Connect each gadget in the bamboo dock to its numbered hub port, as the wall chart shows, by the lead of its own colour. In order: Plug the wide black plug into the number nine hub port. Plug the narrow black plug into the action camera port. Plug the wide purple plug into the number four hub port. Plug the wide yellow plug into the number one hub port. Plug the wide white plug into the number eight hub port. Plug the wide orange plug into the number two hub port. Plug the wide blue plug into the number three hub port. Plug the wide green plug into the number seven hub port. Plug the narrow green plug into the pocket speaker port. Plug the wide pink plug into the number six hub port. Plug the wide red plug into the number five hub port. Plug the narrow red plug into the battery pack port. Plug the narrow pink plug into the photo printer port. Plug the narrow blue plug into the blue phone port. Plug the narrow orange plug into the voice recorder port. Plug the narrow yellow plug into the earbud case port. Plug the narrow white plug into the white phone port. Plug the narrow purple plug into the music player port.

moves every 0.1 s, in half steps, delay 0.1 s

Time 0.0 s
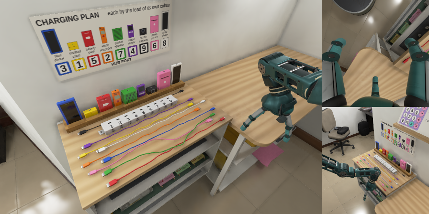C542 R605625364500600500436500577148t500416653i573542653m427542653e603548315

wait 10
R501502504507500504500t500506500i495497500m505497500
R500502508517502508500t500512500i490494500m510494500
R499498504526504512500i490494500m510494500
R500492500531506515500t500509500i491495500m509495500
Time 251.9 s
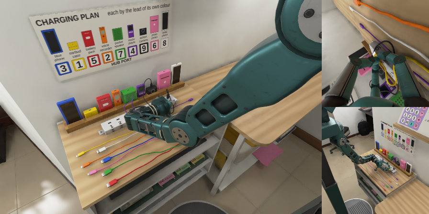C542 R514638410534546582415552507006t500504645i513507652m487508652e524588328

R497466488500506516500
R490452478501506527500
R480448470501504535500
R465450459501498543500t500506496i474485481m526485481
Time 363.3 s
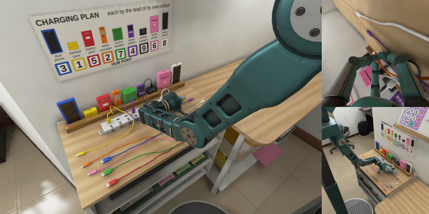C542 R526638418534547582415552506006t500496650i513508652m487508652e531590329

Rt500511494m519489488
Rt500511493i479488486m520488487
Rt500512493i478488486m521488486
R500498500t500512492i477487485m522487485
R500488500t500513492i477487484m523487484e500488500
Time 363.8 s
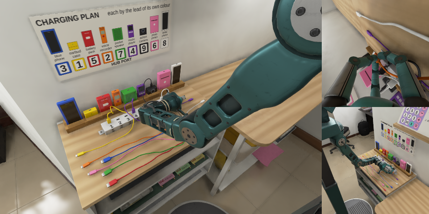C542 R526638418534547582415552506006t500497649i513508652m487508651e531590329

R502476500t500513491i476486483m524486483e500474500
R500468500t500514490i475486482m525486482e498466500
R500474500t500515490i474485481m526485481e498472500
R500488500e498486500
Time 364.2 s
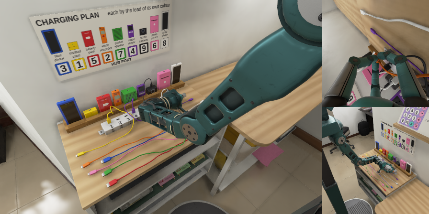C542 R526633418534547582415552506005t500498649i513508651m487507651e531585329

Ri473485480m527485480
R500500500
hold
hold
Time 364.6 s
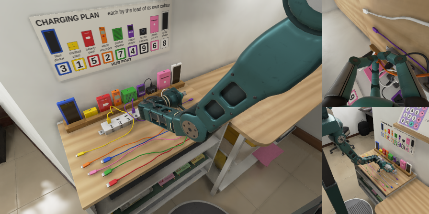C542 R526632418534547582415552506005t500498649i513507651m487507651e531584329

R499486494500504508500
R495472489500508516500
R486464479500508523500
R476460469500508531500
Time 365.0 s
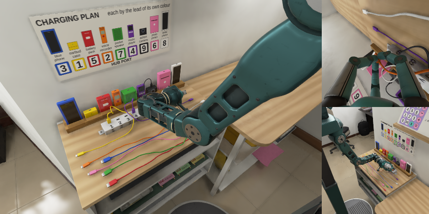C542 R525628416533549580411544509005t500498649i513507651m487507651e533585327

R458460457500508541500
R441464445500506549500t500515490i471485479m529484479
R429474442499502554500t500517488i468483475m531483475
R421482442497498554500i468483475m531483475
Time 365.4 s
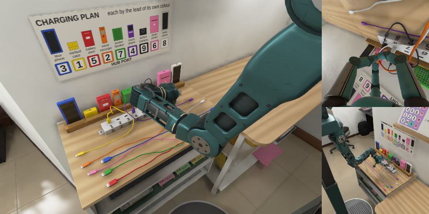C542 R514620406519558579402513514004t500498649i513507651m487507651e536587320

R415492441495498553500i468483475m531483475
R411498442495498553500i468483475m531483475
R411504444491500554500t500518487i470482476m530483476
R412508446487504553500
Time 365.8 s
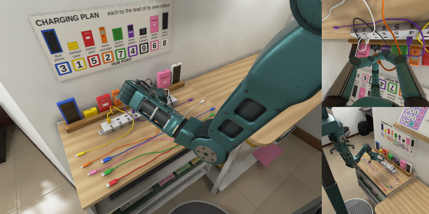C542 R495619393493563577404474513004t500499648i513507651m487507651e537588316

R415512450484508552500
R418514455479512549500
R424518462472516544500
R430522468469520539500
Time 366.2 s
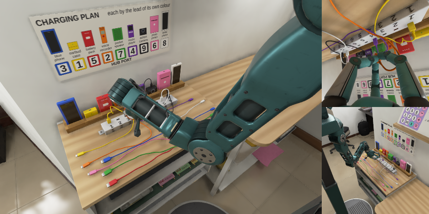C542 R476621382474566570421443525003t500500648i513507651m487507651e535587315

R439524480465524532500
R447524493461526526500
R459524508462524520500
R468522519464522513500
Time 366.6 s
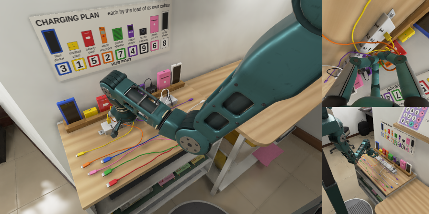C542 R463627378470576557442438553004t500501648i513507651m487507651e527585320

R475518525469516508500
R480516526476510504500
R486512518484506502500
R490506511490502502500
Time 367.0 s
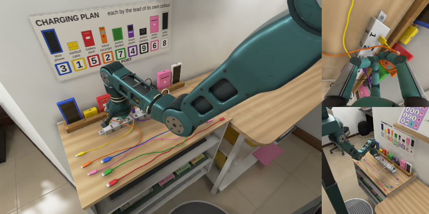C542 R458631383471585544452448571004t500501647i513507651m487507651e520579330

R495502505496500501500
hold
hold
hold
hold
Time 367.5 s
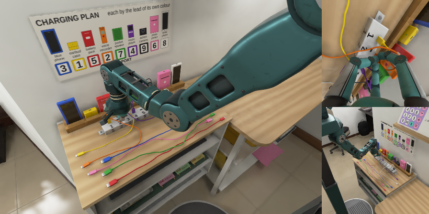C542 R457632383471586541453450572004t500501647i513507651m487507651e518577332

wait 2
R501506498500500502500
R503512497501500504500
R504514499
R502512500
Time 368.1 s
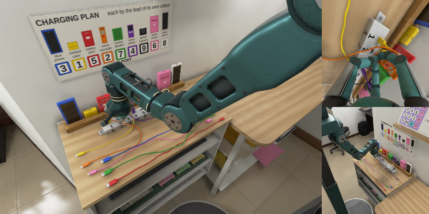C542 R458633383470586542454448572004t500501647i513507651m487507651e519578332

R498510500
R498508499
R500506498
R500508498
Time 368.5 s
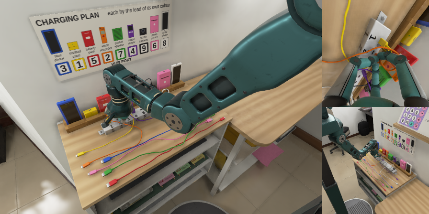C542 R457635383469586542454448572004t500501647i513507651m487507651e519578332

R500506500
R500506500
hold
hold
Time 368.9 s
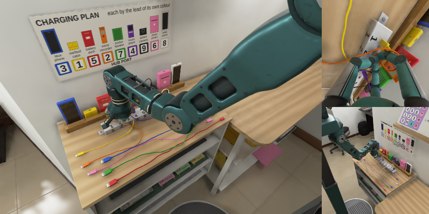C542 R458636383469586542454448572005t500503646i513507651m487507651e519578331

R500508500
R502514500
R501518498
R501520498
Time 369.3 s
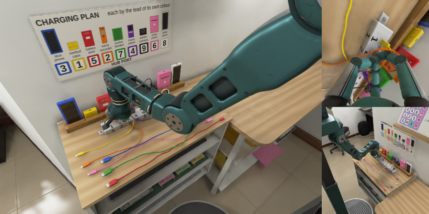C542 R458637383469585542454448572007t500506644i512507651m488507651e519579331

R501516498t500504497
R501518498t500498502i470483476m530483476
Rt500498503i469482476m531482476
R503512497t500502501i467481475m533481475
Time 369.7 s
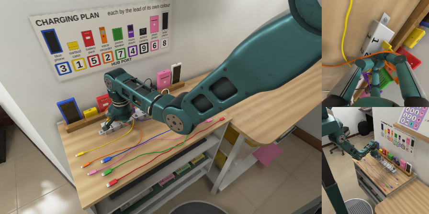C542 R457638383469585543454447572011t500514638i512507651m488507651e519579331

hold
R498502500500500500500t500504499i467481474m534481474
Rt500503499i466481472m534480472
Rm535480472
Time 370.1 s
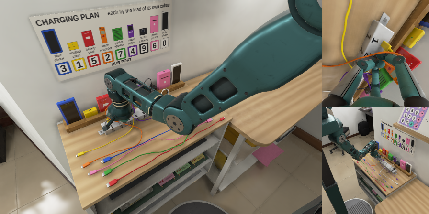C542 R457638383468585543455447571013t500518638i511506653m488507653e520579331

hold
Rt500501500i466480471
Rm535480471
hold
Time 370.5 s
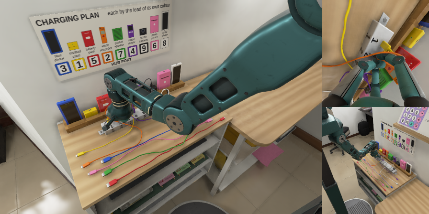C542 R457638383468585543455447571014t500519638i511506653m488507653e520579331

Rt500501500m536479470
R502504500498500499500
R504504499497500497500
R503506497497500497500i465480471
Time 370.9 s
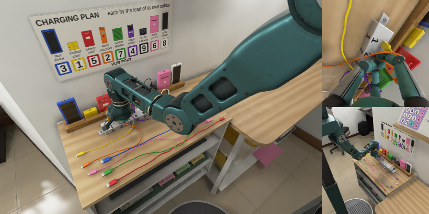C542 R457638383469585543454447572014t500520638i511506653m488507654e519579331

R503506497
Ri465480470
hold
R503506497498500499500t500501499m536479469
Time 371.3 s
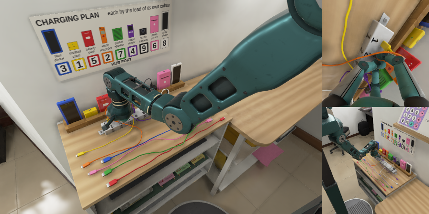C542 R457638383469585542454448572014t500520638i511506653m488507654e519578331

hold
hold
hold
Rt500499501
